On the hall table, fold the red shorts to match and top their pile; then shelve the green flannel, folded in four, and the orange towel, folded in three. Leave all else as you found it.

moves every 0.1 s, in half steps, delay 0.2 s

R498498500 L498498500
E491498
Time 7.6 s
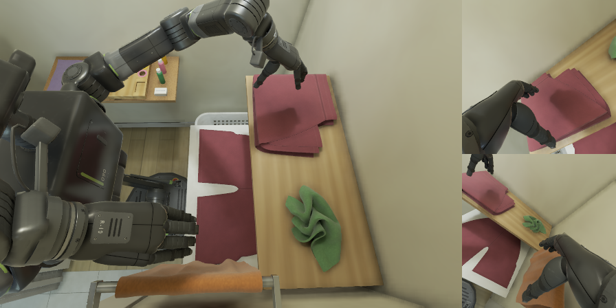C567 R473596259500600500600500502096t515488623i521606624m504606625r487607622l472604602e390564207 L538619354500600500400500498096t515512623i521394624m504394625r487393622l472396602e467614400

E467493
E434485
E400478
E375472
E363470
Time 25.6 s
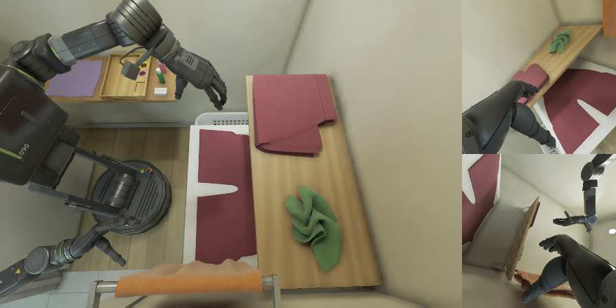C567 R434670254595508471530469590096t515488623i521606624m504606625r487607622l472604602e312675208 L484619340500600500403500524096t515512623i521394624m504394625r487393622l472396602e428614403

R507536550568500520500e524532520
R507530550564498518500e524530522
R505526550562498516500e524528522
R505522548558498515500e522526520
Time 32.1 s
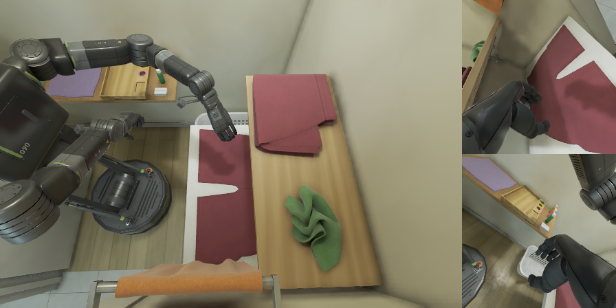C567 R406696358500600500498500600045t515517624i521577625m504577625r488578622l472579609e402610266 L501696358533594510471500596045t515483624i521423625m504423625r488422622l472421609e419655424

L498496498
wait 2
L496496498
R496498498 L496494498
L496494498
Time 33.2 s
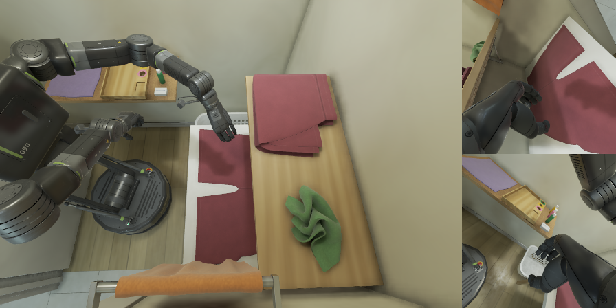C567 R406696358500600500498500600045t515517624i521577625m504577625r488578622l472579609e401610266 L500696358533594510471500596045t515483624i521423625m504423625r488422622l472421609e419655424

Re513586465
Re507590467
Re503596474
Re498598480 L496498498e500496502
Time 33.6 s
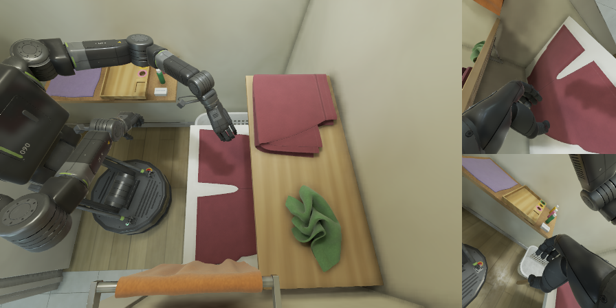C567 R406696358500600500498500600045t515517624i521577625m504577625r488578622l472579609e403624260 L500695358533594510471500596045t515483624i521423625m504423625r488422622l472421609e419655424

Re493602487
Re487600493
Re484600500
R498498498e481598508
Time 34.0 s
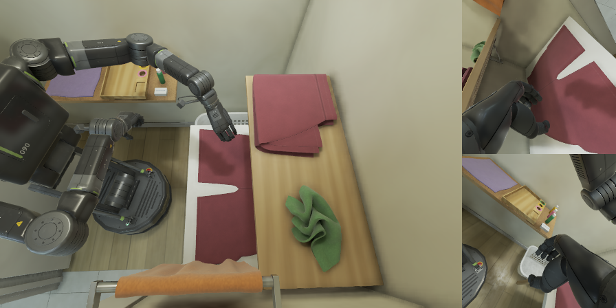C567 R406696358500600500498500600045t515517624i521577625m504577625r488578622l472579609e403639257 L500695358533594510471500596045t515483624i521423625m504423625r488422622l472421609e419654424

Re475596516
Re472594523
Re474578525
hold
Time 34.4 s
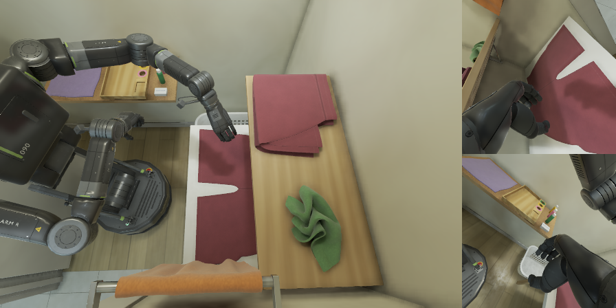C567 R406696358500600500498500600045t515517624i521577625m504577625r488578622l472579609e399659257 L500696358533594510471500596045t515483624i521423625m504423625r488422622l472421609e419654424

hold
hold
hold
R498500498 L498500498
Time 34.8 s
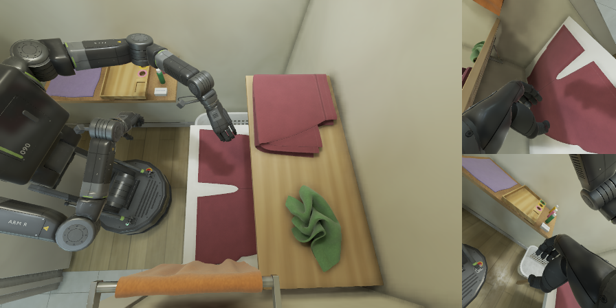C567 R406696358500600500498500600045t515517624i521577625m504577625r488578622l472579609e395669260 L500696358533594510471500596045t515483624i521423625m504423625r488422622l472421609e419654424

R498508498e498516504 L498508498e500520496
R498522498e498534504 L498522498e499544492
R498536498e500550504 L498538498e499564492
R498548498e502556502 L498550498e499572492
R498556498e500562502 L498558498e499576492
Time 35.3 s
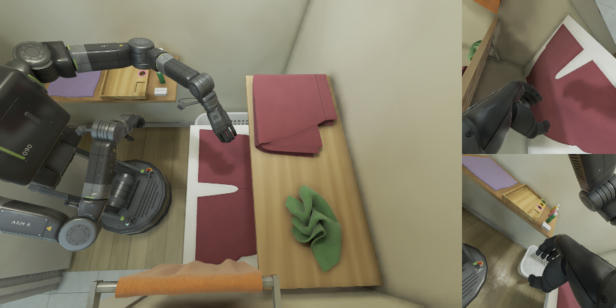C567 R406700358500600500498500600045t515517624i521577625m504577625r488578622l472579609e395675261 L500700358533594510471500596045t515483624i521423625m504423625r488422622l472421609e419662423

R498548498e504554502 L498548498500502500500e502564496
R498544498e506552501 L498542498e504560498
R498540498500500500500e508550503 L498538498500500500500e504558500
R498542498e508554503 L498544498e504560500
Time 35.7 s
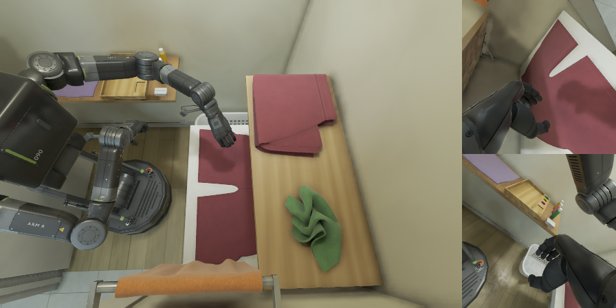C567 R406710358500600500498500600045t515517624i521577625m504577625r488578622l472579609e395684261 L500710358532594509472500596045t515483624i521423625m504423625r488422622l472421609e419673422

R498542500e510552503 L498542498e504560500
R498542500e510552503 L498542500e504560500
R498540498e510552503 L498538498e506558499
R498536498e512550503 L498534498e506556501
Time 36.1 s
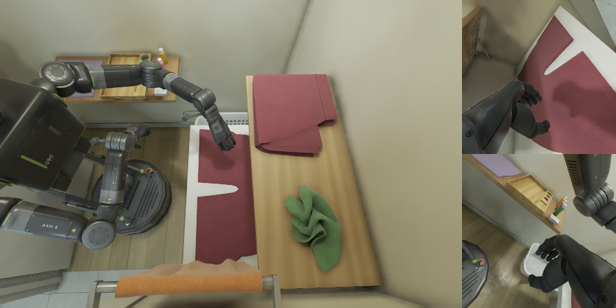C567 R406719358500600500498500600045t515517624i521577625m504577625r488578622l472579609e397694261 L500719358532594510472500596045t515483624i521423625m504423625r488422622l472421609e420685422

R498532498e515548505 L498528498e508556501
R496522500e519542506 L496520500e508550501
L498504500e504530500
Le502510498
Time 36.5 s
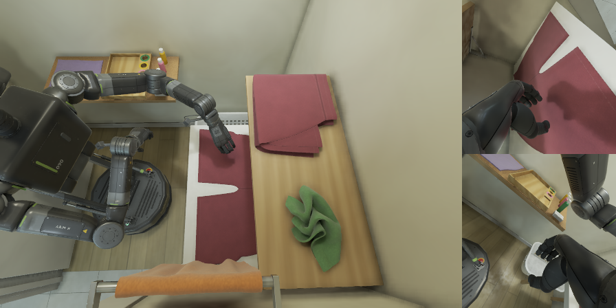C567 R406727358500600500498500600045t515517624i521577625m504577625r488578622l472579609e400707262 L500727358532594509472500596045t515483624i521423625m504423625r488422622l472421609e421699422

R498496498 L498492498500500498500
L496500498
hold
hold
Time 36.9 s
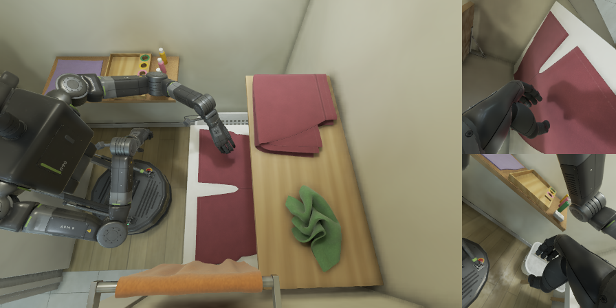C567 R406727358500600500498500600045t515517624i521577625m504577625r488578622l472579609e401707262 L500727358533594509472500596045t515483624i521423625m504423625r488422622l472421609e421700422

B503501500
B511504500
B524509500
R504500500500500500500 B537513501
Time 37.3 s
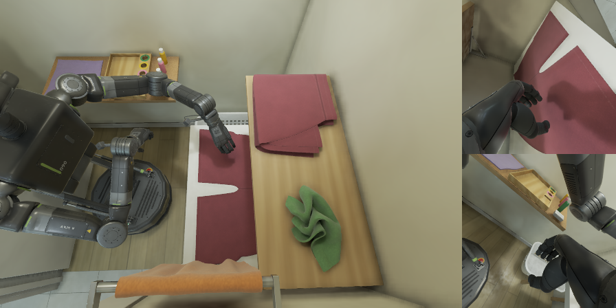C567 R406727358500600500498500600045t515517624i521577625m504577625r488578622l472579609e401707262 L501726358533594510472500596045t515483624i521423625m504423625r488422622l472421609e422700422

B548517501
B555519501
B559521500
B558520501
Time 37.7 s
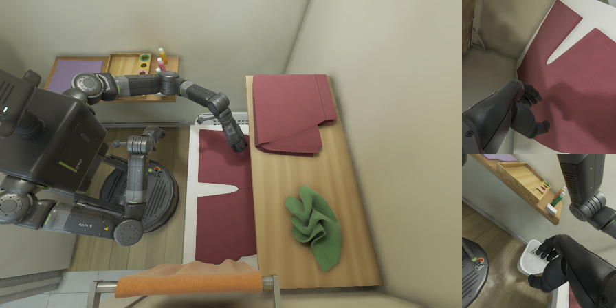C567 R423727360500600500498500600045t515517624i521577625m504577625r488578622l472579609e415707264 L518727360533594510471500596045t515483624i521423625m504423625r488422622l472421609e436700424

B555519501
B550518501
B541515500
B529510500
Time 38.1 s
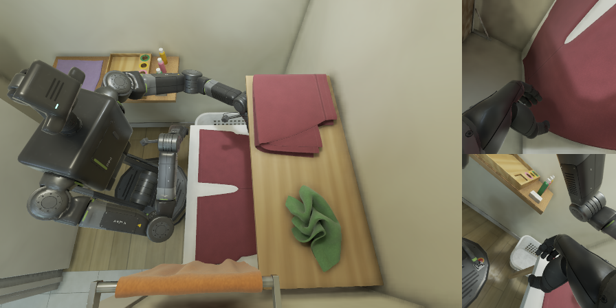C567 R449727363500600500497500600045t515517624i521577625m504577625r488578622l472579609e441707267 L543727363533594510471500596045t515483624i521423625m504423625r488422622l472421609e461700427

B516505500
hold
hold
hold
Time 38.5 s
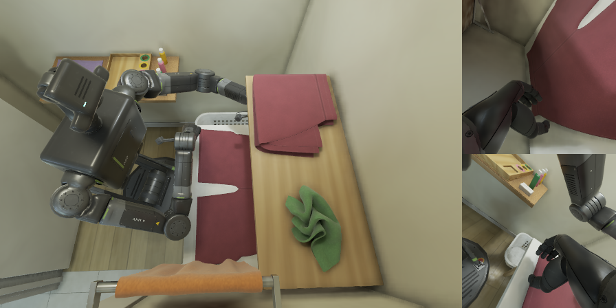C567 R460727364500600500497500600045t515517624i521577625m504577625r488578622l472579609e455707268 L554727364533594510471500596045t515483624i521423625m504423625r488422622l472421609e475700429

hold
hold
hold
hold
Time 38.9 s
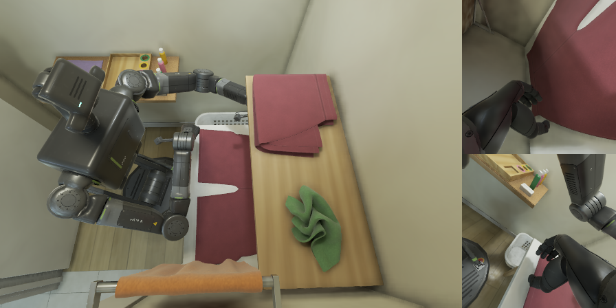C567 R459727364500600500497500600045t515517624i521577625m504577625r488578622l472579609e455707268 L554727364533594510471500596045t515483624i521423625m504423625r488422622l472421609e474700428

R496498498
hold
hold
hold
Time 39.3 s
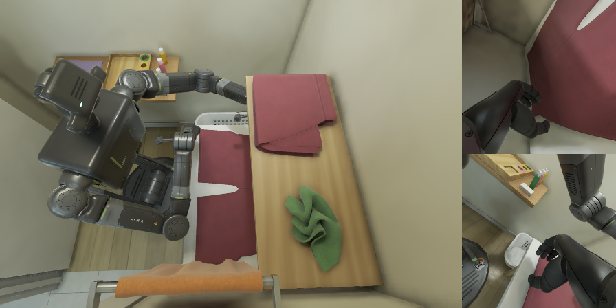C567 R459727364500600500497500600045t515517624i521577625m504577625r488578622l472579609e455707268 L554727364533594510471500596045t515483624i521423625m504423625r488422622l472421609e474700428

Le503482510
L498496498e506466520
Le506454524
Le506456522
Le506454518
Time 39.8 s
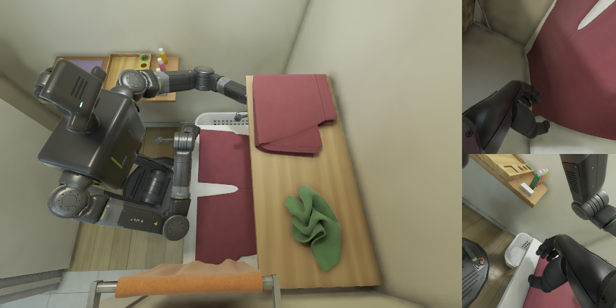C567 R459727364500600500497500600045t515517624i521577625m504577625r488578622l472579609e455707268 L554727364533594510471500596045t515483624i521423625m504423625r488422622l472421609e475697430

Le505458516
Le505456514
Le505462510
hold
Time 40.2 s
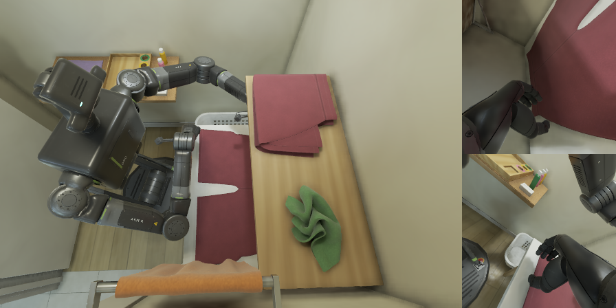C567 R459727364500600500497500600045t515517624i521577625m504577625r488578622l472579609e454707268 L554727364533594510471500596045t515483624i521423625m504423625r488422622l472421609e476688434

hold
hold
hold
hold
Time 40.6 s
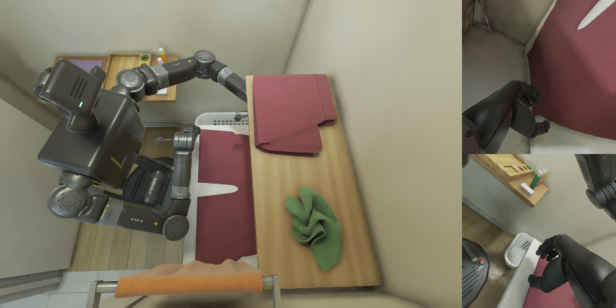C567 R459727364500600500497500600045t515517624i521577625m504577625r488578622l472579609e454707268 L554727364533594510471500596045t515483624i521423625m504423625r488422622l472421609e477683435

Re511478491
Re523456484
Re526442480
Re519454486
hold
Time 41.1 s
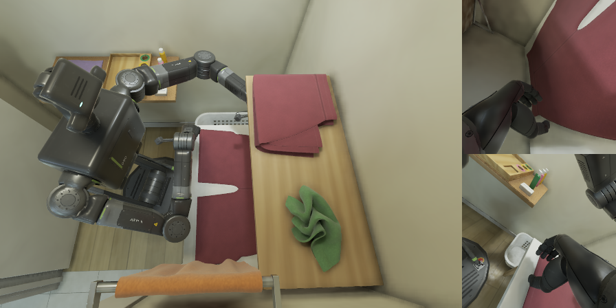C567 R459727364500600500497500600045t515517624i521577625m504577625r488578622l472579609e457703266 L554727364533594510471500596045t515483624i521423625m504423625r488422622l472421609e477683435

hold
hold
R500498500 L500498498
R502498502 L506498495
R503498506500502500500 L507498493
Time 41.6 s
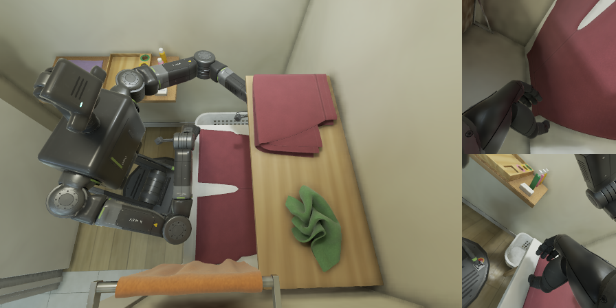C567 R459727364500600500497500600045t515517624i521577625m504577625r488578622l472579609e459697264 L554727364533594510471500596045t515483624i521423625m504423625r488422622l472421609e477683435

R505498506 L509496493
R505498506 L509498493
R502498504500502500500 L509498493
R502498504 L507498493
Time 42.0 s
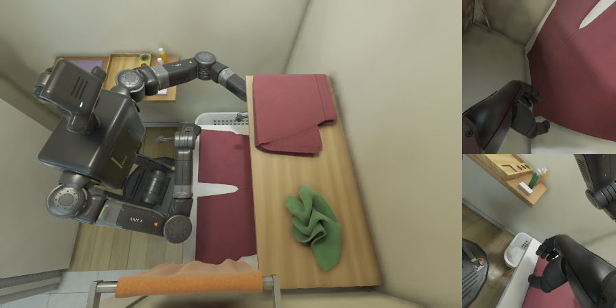C567 R461727365500600500498500600045t515517624i521577625m504577625r488578622l472579609e459697265 L556727363533594510471500596045t515483624i521423625m504423625r488422622l472421609e478683433

R505500506 L507498493
R505500506 L509498493
R503500506500502500500 L510498495
R502500504 L509498493500498500500
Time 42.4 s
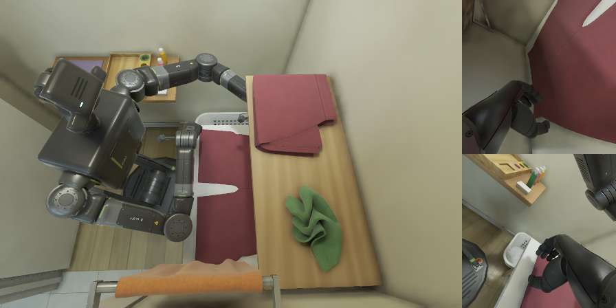C567 R462727366500600500499500600045t515517624i521577625m504577625r488578622l472579609e459697267 L558727362533594510471500596045t515483624i521423625m504423625r488422622l472421609e479684431

R504500504502502498500 L509498493
R504500504502502498500 L509500493
R505500506500502500500 L507500493
R503500506500502500500 L507500493
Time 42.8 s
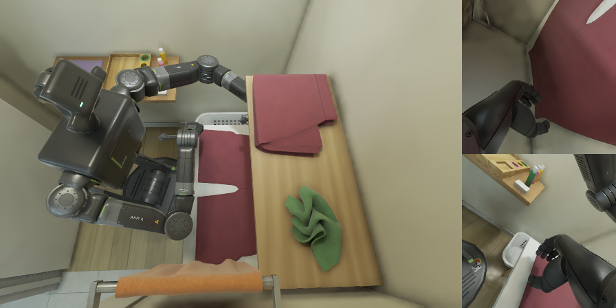C567 R463728367500600500500500600045t515517624i521577625m504577625r488578622l472579609e460697267 L560727361532594510470500595045t515483624i521423625m504423625r488422622l472421609e480684429

R503500506500502500500 L508500495
R502500504500502500500 L510500495
R504500504500502500500 L509500493
R504502504 L509498491
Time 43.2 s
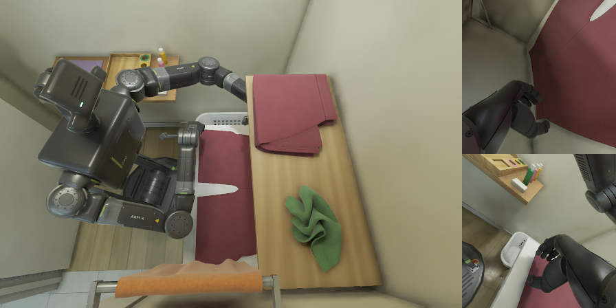C567 R464728368500600500502500600045t515517624i521577625m504577625r488578622l472579609e460698269 L562728360533594510470500596045t515483624i521423625m504423625r488422622l472421609e481684427

R504502504500502500500 L507498493
R503502506500502500500 L508500495
R503500506e504492504 L508502495
R503502506500502500500e504488504 L507502493
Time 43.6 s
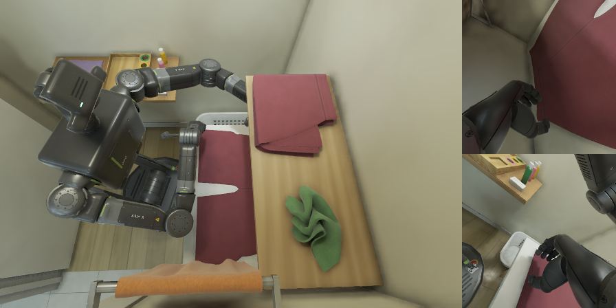C567 R465729369500600500503500600045t515517624i521577625m504577625r488578622l472579609e460698270 L564729359533594510470500596045t515483624i521423625m504423625r488422622l472421609e483684425

R504502504e504490502 L509502493
R504502504500502500500e502494504 L510502495
R504502504500502498500e504494504 L508502495500498500500
R503500506e504492504 L507500493
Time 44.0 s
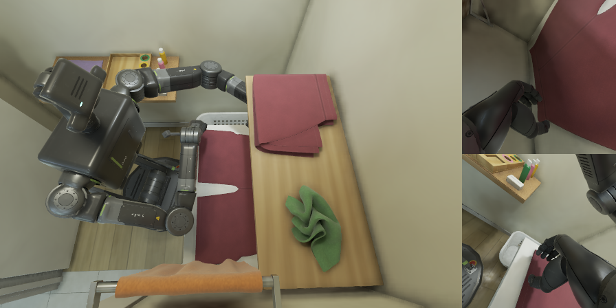C567 R466730371499600500504500600045t515517624i521577625m504577625r488578622l472579609e460696270 L566729358533594510470500595045t515483624i521423625m504423625r488422622l472421609e484685422

R503502506502502500500e504492504 L508500495
R502502504e502492504 L510500495
R504502504500504500500e502494504 L507502493
R502502504e503494506 L507504493
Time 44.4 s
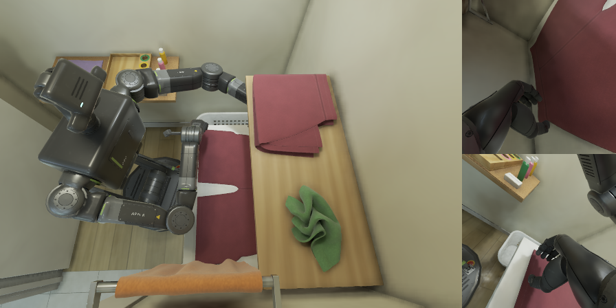C567 R467730372500600500506500600045t515517624i521577625m504577625r488578622l472579609e461695271 L569730357532594510469500595045t515483624i521423625m504423625r488422622l472421609e485685420

R503502506e503494506 L508504495
R502502504500502500500e502494504 L508502495
R502504504e502494504 L507502493
R502504504500502500500e502494504 L508502495
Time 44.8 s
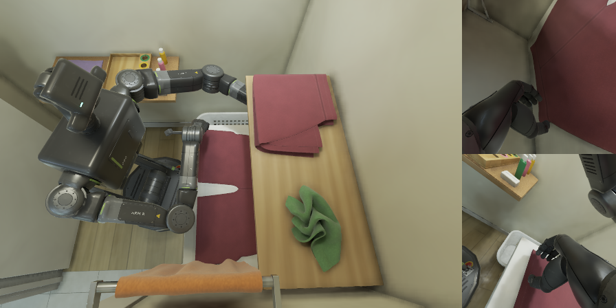C567 R468731373500600500507500600045t515517624i521577625m504577625r488578622l472579609e462693272 L571732356532594510469500595045t515483624i521423625m504423625r488422622l472421609e486685417

R505504506e503492506 L508502495
R503502506500502500500e502494504 L508502495502498498500
R502502504e502494504 L507502493
R502504504500502498500e502498504 L508502495
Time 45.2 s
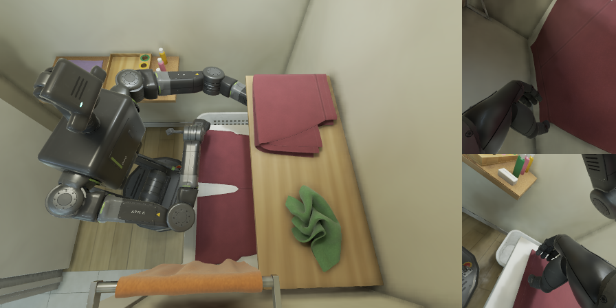C567 R470733374499600500509500600045t515517624i521577625m504577625r488578622l472579609e462691273 L573733355532594510469500595045t515483624i521423625m504423625r488422622l472421609e487685414

R502504504e500500504 L508502495500500500500
R502504504502502500500e501504506 L508504495
R502502504 L507502493
R502504504500504500500 L508504495500500502500
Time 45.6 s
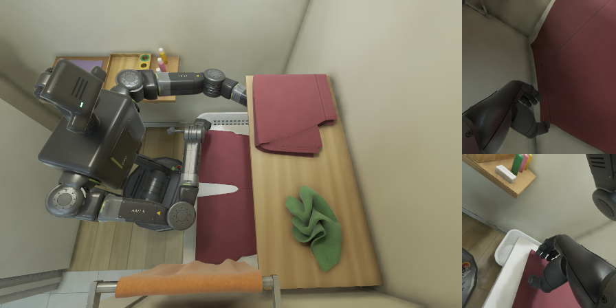C567 R470734375500600500510500600045t515517624i521577625m504577625r488578622l472579609e463691274 L575734355533594511469500595045t515483624i521423625m504423625r488422622l472421609e487686412

R502504504 L508502495
R502506504 L508504495
R502506504500502500500 L506504495
R503504506 L505504493
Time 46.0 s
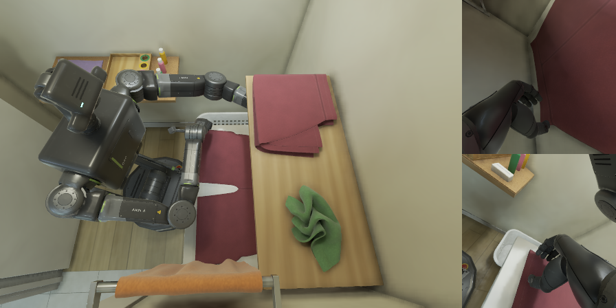C567 R471735376500600500512500599045t515517624i521577625m504577625r488578622l472579609e463692275 L577735354532594511469500595045t515483624i521423625m504423625r488422622l472421609e489686407

R502504504 L506504495
R500506504 L506504497500498502500
R500508502500502500500 L506504495
R500508504 L506506495
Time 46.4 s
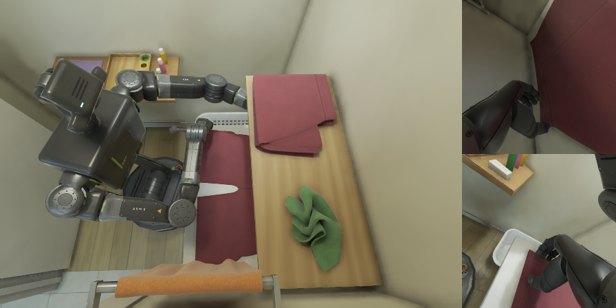C567 R472737378500600500513500599045t515517624i521577625m504577625r488578622l472579609e463693276 L579737353531594511469500595045t515483624i521423625m504423625r488422622l472421609e489686404

R502508504 L506506497
R502508504502502498500 L506506497500500502500
R502506502 L506506497
R500506502500502500500 L503506494
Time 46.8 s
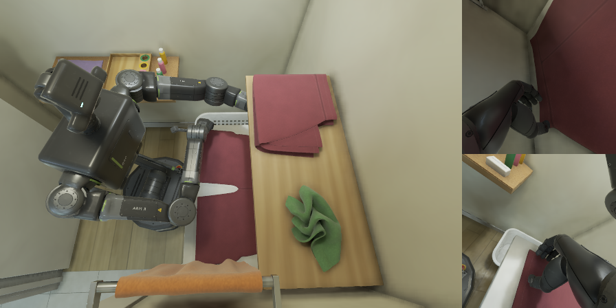C567 R473738378499600500513500599045t515517624i521577625m504577625r488578622l472579609e462693277 L580738353530595511468499595045t515483624i521423625m504423625r488422622l472421609e490686401

R500506502 L504506496502500500500
R500506502 L502504498
hold
L496498498500500500500
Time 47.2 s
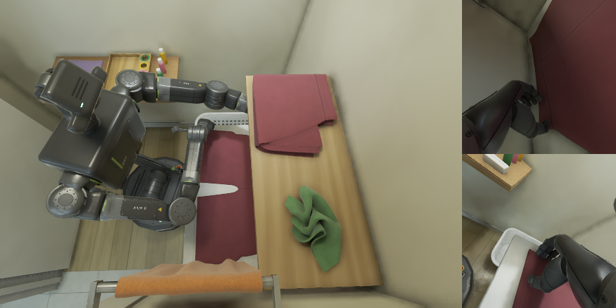C567 R474740379499600500515500599045t515517624i521577625m504577625r488578622l472579609e462695278 L582741352529595511468498595045t515483624i521423625m504423625r488422622l472421609e491685395

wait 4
R498500500 L498498500
R498502500 L498502500
R498504498 L498502500
R498506498 L498504498
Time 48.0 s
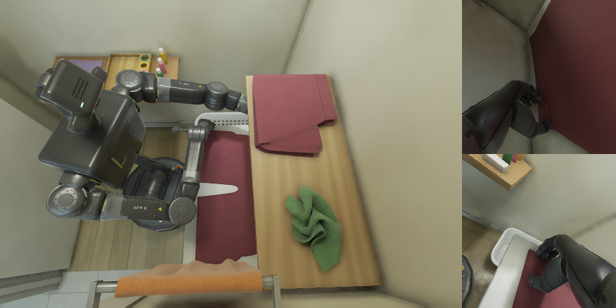C567 R474741379500600500515500599045t515517624i521577625m504577625r488578622l472579609e462695278 L582741352529595511468498595045t515483624i521423625m504423625r488422622l472421609e490686395

R498506498 L500504498
R498506498 L500504500
R498506498 L498504502
R498506498 L498504502i500499501
